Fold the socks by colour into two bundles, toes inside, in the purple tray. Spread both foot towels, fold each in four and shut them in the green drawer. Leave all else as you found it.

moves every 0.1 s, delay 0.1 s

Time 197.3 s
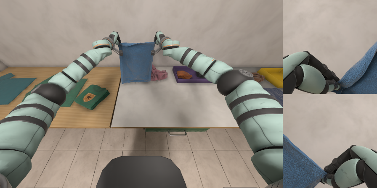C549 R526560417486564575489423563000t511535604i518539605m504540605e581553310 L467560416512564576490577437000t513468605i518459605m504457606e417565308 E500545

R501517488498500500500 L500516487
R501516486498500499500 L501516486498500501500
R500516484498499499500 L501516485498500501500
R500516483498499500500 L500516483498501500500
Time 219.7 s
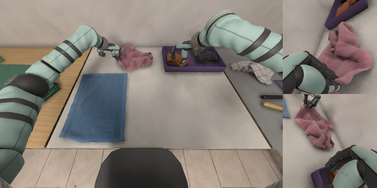C558 R546577350500600500449500586037t513514604i518564605m503564605e614542283 L465594377506600506426508433001t513469605i518456606m504456605e409561297 E500545

R492500503 L472489496501495498500
R491501504 L471488496502495498500
R492501504 L470489496502495498500
R492500503 L470490496501495498500
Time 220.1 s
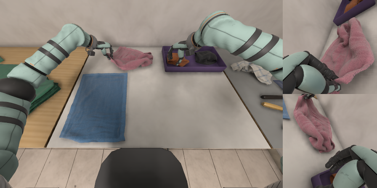C558 R543578352500600500449500586037t513514604i518564605m503564605e612543286 L452589376509599509432512428001t513469605i518456606m504456605e400560292 E500545

R492500503 L472492495501496499500
R492501503 L473494495501496500500
R492501502 L474495496501495500500e488495490
R492500502 L474496496501495499500
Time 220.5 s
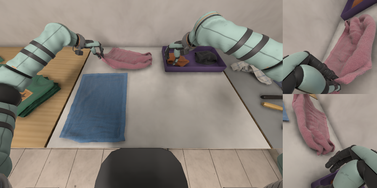C558 R539579354500600500449500586037t513514604i518564605m503564605e609544288 L440587375509599511437514424001t513469605i518456606m504456605e393558287 E500545

R492500503 L473496496501496499500
R492501503 L473497496500496500500
R492501503 L473496496501496500500
R492501503 L474497496501496500500
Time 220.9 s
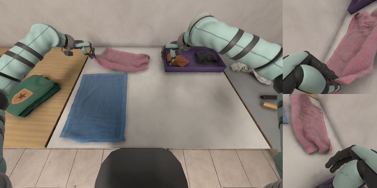C558 R535580356500600500449500586037t513514604i518564605m503564605e606545291 L428587374509599513442516420001t513469605i518456606m504456605e387557282 E500545

R492500502 L475496496501496500500
R493500502 L477497496500496500500
R494500502 L479497496500496500500
R494500502 L481497497501497500500
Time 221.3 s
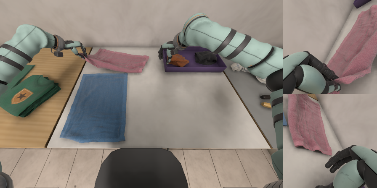C558 R532581358500600500449500586037t513514604i518564605m503564605e603546293 L417586373509599514447517417000t513469605i518456606m504456605e384556278 E500545

R495500501 L484497497501498500500
L491497498500498500500
hold
hold
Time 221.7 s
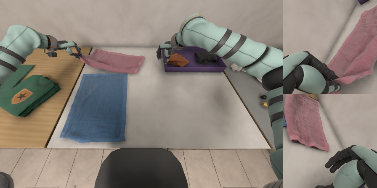C558 R531581358500600500449500586037t513514604i518564605m503564605e602546294 L413585373509599515449517416000t513469605i518456606m504456605e383556276 E500545

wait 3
R501498499
L501498498
hold
hold
R506498497501499500500 L507487501502500499500
R511498495502499501500 L514476503504500497500
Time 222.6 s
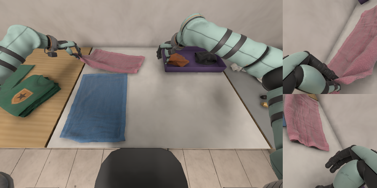C558 R531581358500600500449500586037t513514604i518564605m503564605e603546293 L413585373509598515449517416000t513469605i518456606m504456605e383555276 E500545

R514497494502499502500 L519469504505499497500
R515496493502499502500 L520466505506499497500
R516497493502499501500 L521464505507499496500
R517498493502499501500 L522463505507498496500
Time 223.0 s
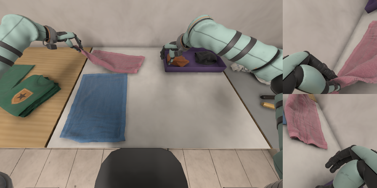C558 R537580356498600503448496585037t513514604i518564605m503564605e609547289 L421572376513596523451527417000t513469605i518456606m504456605e384552279 E500545

R516497492503499502500 L522463504507498496500
R515498492503498502500 L522464503507499496500
R515498492503499502500 L522464501507499497500
R515498492503499502500 L521465500506498497500
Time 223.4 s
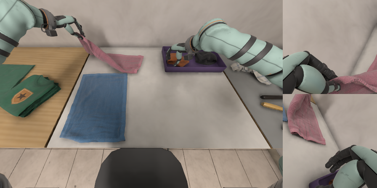C558 R543580353495600508446491584037t513514604i518564605m503564605e616547282 L431556378518593533455538419000t513468605i518456606m504456605e386548282 E500545

R515499491503499502500 L522465499506498496500
R516499491503499502500 L522464499507498496500
R516498491503498502500 L523463500508498496500
R515498490503498503500 L523463500507498497500
